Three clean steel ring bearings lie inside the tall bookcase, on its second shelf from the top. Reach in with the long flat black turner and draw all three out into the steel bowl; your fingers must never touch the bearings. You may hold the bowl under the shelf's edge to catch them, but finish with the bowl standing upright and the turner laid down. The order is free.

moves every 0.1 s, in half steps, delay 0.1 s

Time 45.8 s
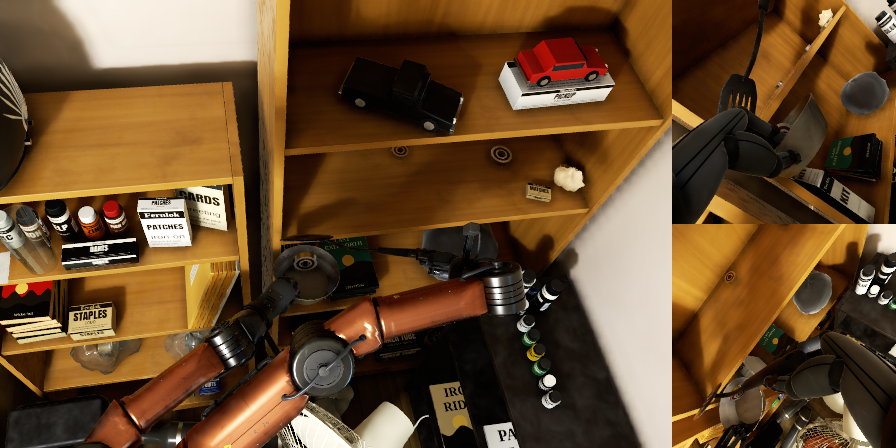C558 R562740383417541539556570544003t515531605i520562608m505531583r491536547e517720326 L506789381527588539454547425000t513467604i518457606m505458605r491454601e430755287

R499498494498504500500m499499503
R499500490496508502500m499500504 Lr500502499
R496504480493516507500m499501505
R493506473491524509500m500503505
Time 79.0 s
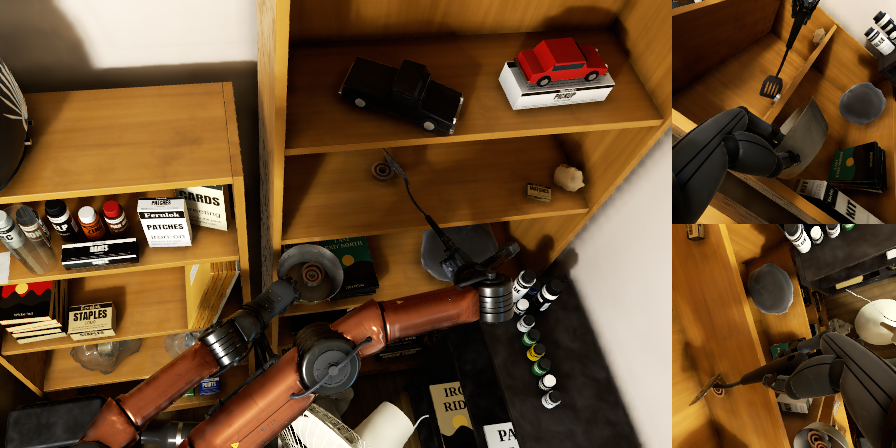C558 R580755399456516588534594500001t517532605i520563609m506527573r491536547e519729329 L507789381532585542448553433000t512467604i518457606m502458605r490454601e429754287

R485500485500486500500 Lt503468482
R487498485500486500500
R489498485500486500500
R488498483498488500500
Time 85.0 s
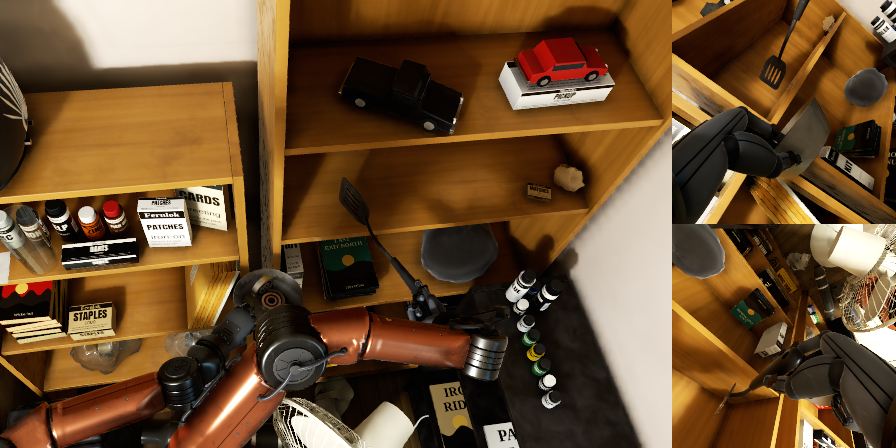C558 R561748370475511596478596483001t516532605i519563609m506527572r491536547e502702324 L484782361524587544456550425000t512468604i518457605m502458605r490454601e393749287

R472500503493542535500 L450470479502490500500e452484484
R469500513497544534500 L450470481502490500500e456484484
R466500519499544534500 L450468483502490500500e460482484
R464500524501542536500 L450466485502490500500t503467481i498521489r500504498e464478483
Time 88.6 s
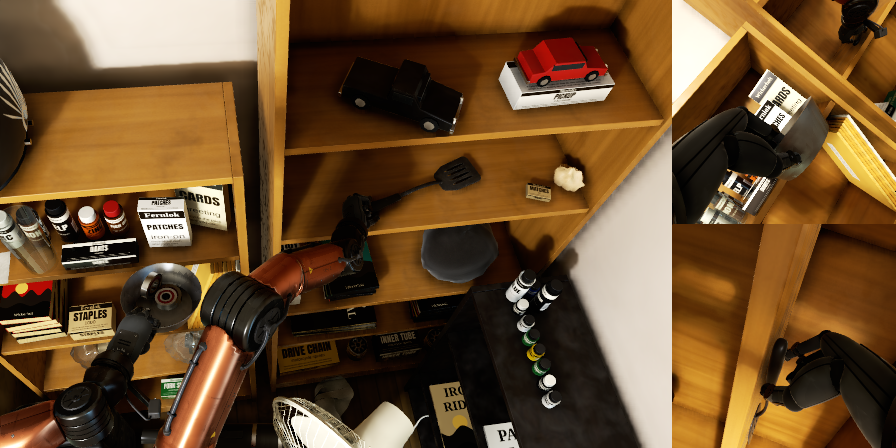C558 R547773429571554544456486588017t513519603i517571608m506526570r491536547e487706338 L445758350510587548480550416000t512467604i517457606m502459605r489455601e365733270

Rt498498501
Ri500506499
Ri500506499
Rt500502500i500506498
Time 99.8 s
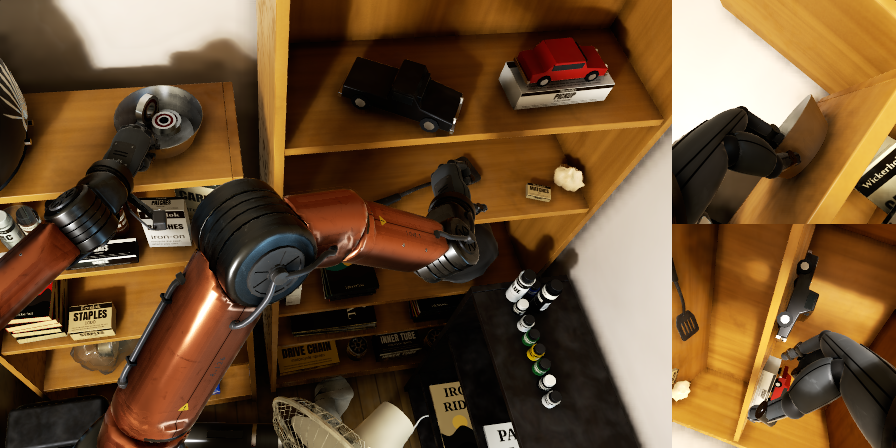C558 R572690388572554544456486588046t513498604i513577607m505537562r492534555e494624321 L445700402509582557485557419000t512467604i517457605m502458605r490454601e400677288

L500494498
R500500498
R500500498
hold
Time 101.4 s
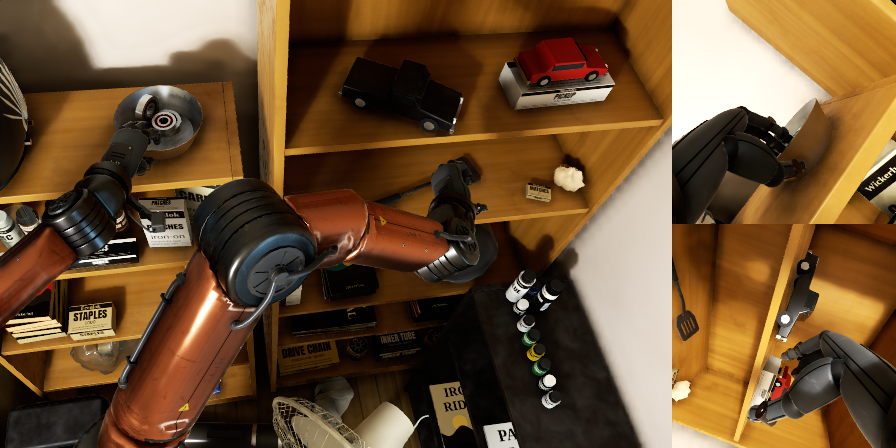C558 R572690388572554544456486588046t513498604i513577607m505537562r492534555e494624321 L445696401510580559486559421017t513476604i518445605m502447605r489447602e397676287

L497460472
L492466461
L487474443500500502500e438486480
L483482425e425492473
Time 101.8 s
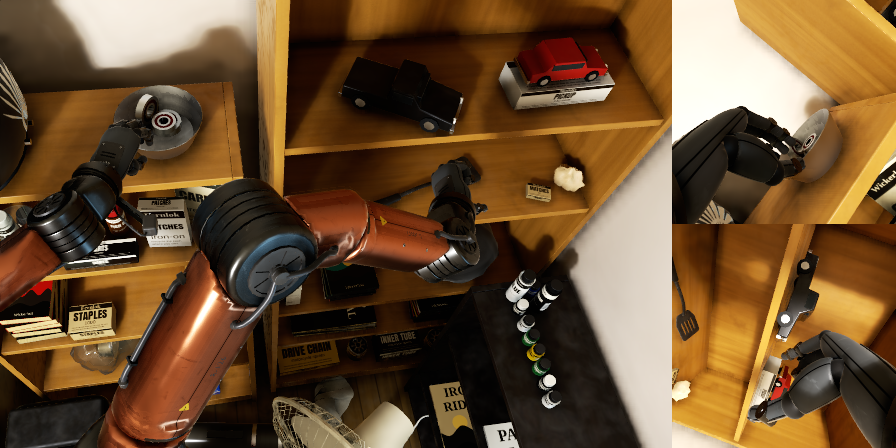C558 R572690388571554544456486588046t513498604i513577607m505537562r492534555e494624321 L444689392510580559486559421015t513475604i518447605m503447605r489447602e387671284

L480488412e420488465
L477492406e422492461
L477492408
L480496418
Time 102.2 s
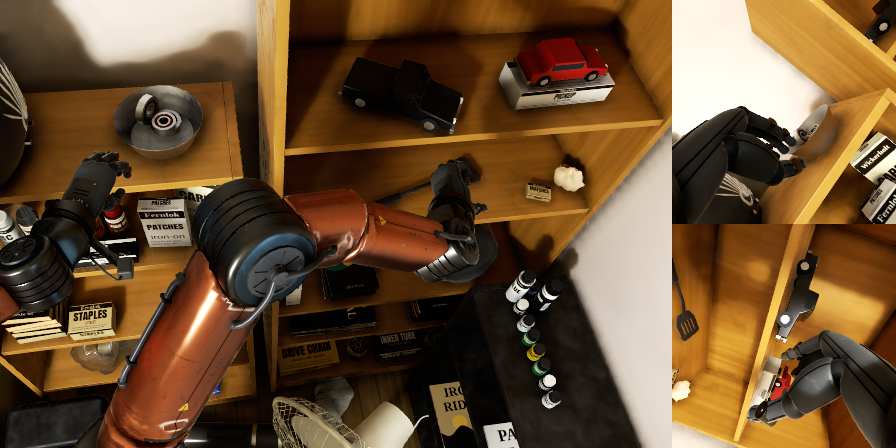C558 R572690388572554545456486588046t513498604i513577607m505537562r492534555e494624321 L439687373510580559486560421015t513475604i518447605m503447605r489447602e370669276

L486498441
L492498463
L498498482e489502493
hold
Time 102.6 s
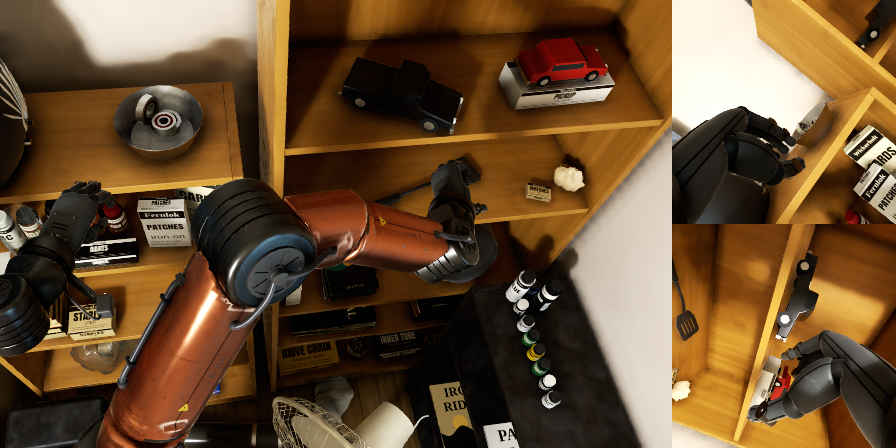C558 R572690388572554545456486588046t513498604i513577607m505537562r492534555e494624321 L437686364510580559486560421015t513475604i518447605m503447605r489447602e364668272

hold
hold
hold
hold
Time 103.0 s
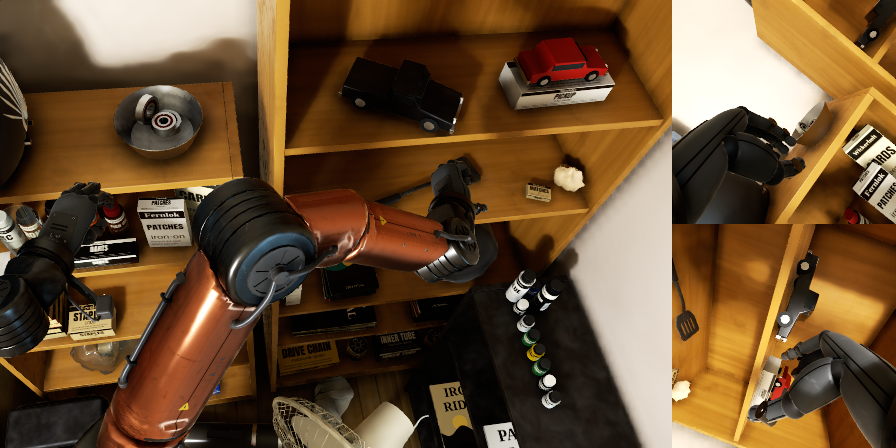C558 R572690388572554545456486588046t513498604i513577607m505537562r492534555e494624321 L437686364510580559486559421015t513475604i518447605m503447605r489447602e364668272

hold
hold
hold
hold
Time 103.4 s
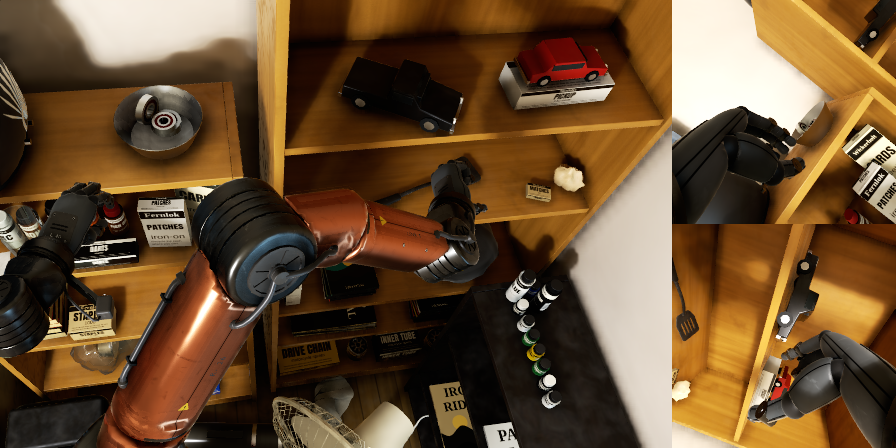C558 R572690388572554544456486588046t513498604i513577607m505537562r492534555e494624321 L437686364510580559486559421015t513475604i518447605m503447605r489447602e364668272

hold
hold
hold
hold
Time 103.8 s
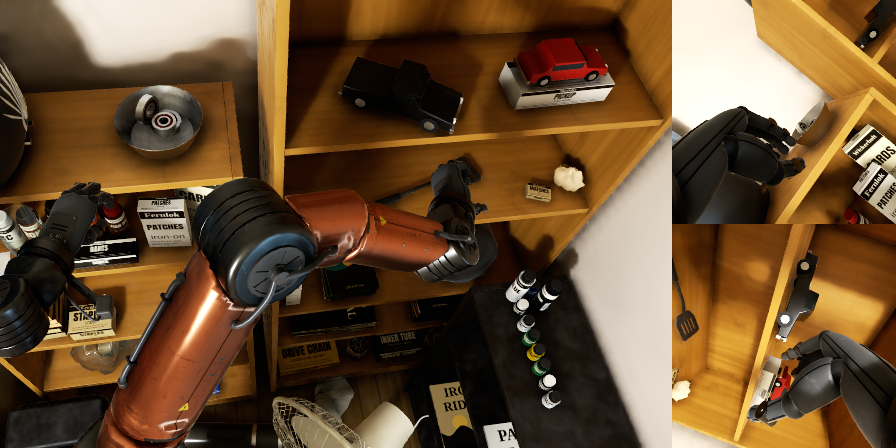C558 R572690388572554545456486588046t513498604i513577607m505537562r492534555e494624321 L437686364510580559486559421015t513475604i518447605m503447605r489447602e364668272

hold
hold
hold
hold
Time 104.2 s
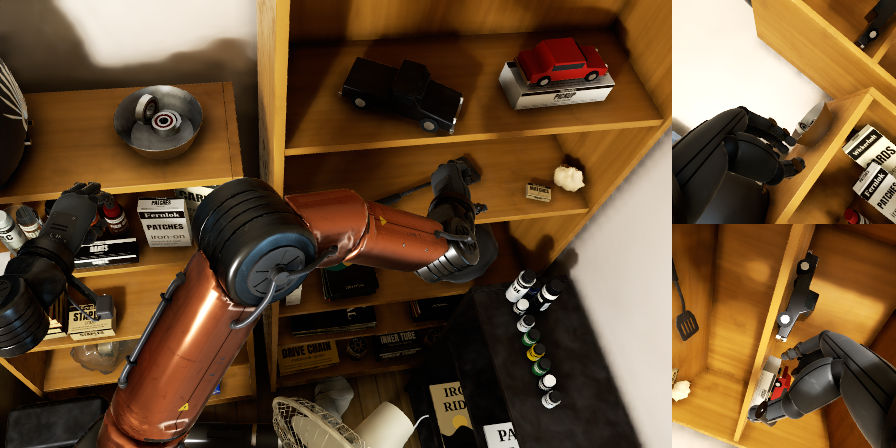C558 R572690388572554545456486588046t513498604i513577607m505537562r492534555e494624321 L437686364510580559486559421015t513475604i518447605m503447605r489447602e364668272

done
